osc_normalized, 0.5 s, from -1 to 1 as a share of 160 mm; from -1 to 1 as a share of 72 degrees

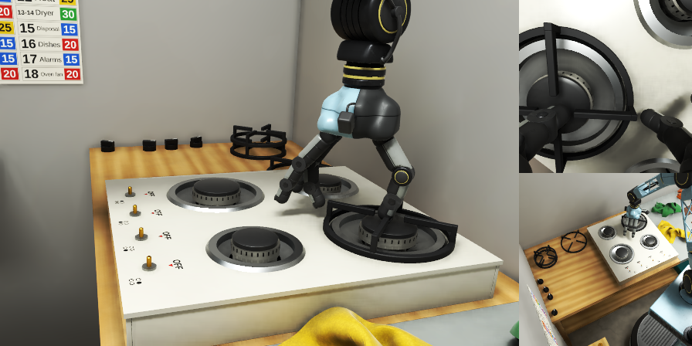R 681 -261 101, 0 -1 -100, -44 90 -1, 83, tips 0 -54 176, 30 103 172, 0 52 178, -30 103 172. Camera 110 -737 365, 60 74 -30, 78 -62 4

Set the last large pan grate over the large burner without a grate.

[0.001, 0.000, 0.110, 0.000, 0.000, 0.000, -0.30, 0.000, -0.014, 0.001, 0.000, 0.081, -0.063, 0.000, 0.014, -0.001, 0.000, 0.079, -0.060]
